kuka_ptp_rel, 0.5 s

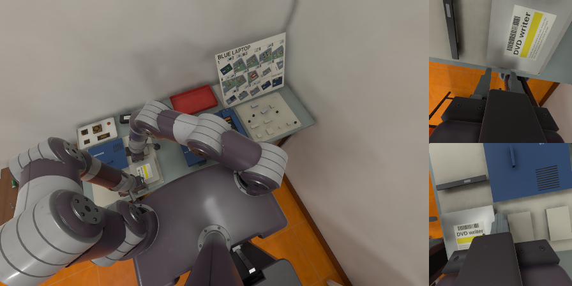R joints -43 72 14 64 65 21 -106, 407 239 34, 0 46 -89, 100 -1 0, 0. L joints 16 3 96 81 14 0 -31, 247 244 37, -1 -1 -100, 0 -100 1, 40. Torso joints 811. Base. Camera -4 -21 860, 37 -16 -91, -40 -92 0

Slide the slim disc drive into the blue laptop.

R: PTP_REL {A1 -0.70, A2 1.31, A3 -3.51, A4 4.67, A5 6.91, A6 -1.03, A7 -6.73}
L: PTP_REL {A1 -1.11, A2 3.73, A3 -2.39, A4 -1.29, A5 0.76, A6 -0.06, A7 0.35}
SET_torso({t1 -2.7})
